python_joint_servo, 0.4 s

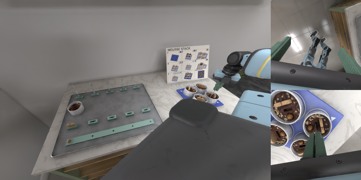R joints 92 114 -87 79 100 -77 33, 177 -769 120, 1 -1 -100, -93 -36 0, 2. L joints 144 74 -86 129 122 -112 91, 303 332 335, -1 0 -100, 49 -87 -1, 110. Torso joints 454. Base. Head -39 42. Camera 150 -53 536, 57 -47 -67, -64 -77 0
right.servo_j([1.607, 1.986, -1.512, 1.381, 1.745, -1.351, 0.584])
right.gripper.move(0.002)
left.servo_j([2.515, 1.298, -1.504, 2.251, 2.122, -1.946, 1.580])
left.gripper.move(0.110)
torso.move(0.454)
base.move(0.000, 0.000, 0.000)
head.move(-0.689, 0.733)

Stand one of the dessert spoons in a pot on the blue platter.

right.servo_j([1.603, 1.986, -1.510, 1.383, 1.737, -1.350, 0.588])
right.gripper.move(0.017)
